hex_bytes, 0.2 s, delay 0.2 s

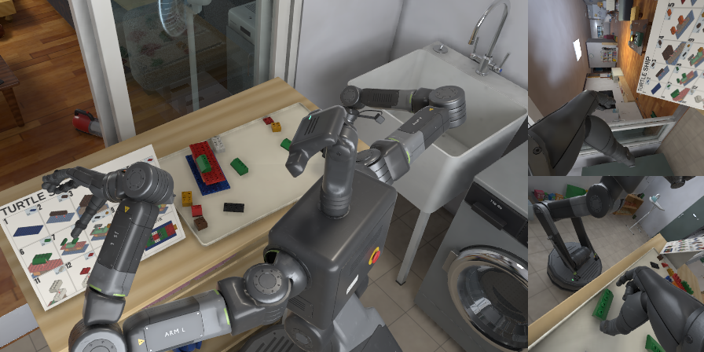R 282 1144 1188, -1 100 0, -53 0 -85, 51, tips 16 2 124, 15 92 125, 6 43 74, -10 40 66, -21 39 59. L -370 788 656, -71 62 -33, 52 15 -84, 96, tips 15 12 123, 21 -106 124, 4 -106 125, -13 -107 122, -28 -104 102. Base. Camera 1201, 3 72 70, 100 -4 0

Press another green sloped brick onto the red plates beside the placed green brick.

7F98017FE800800800779800800800800800800800800800800800800800800800800800800800800800000800800800800800800800800800800800800800800800800800800
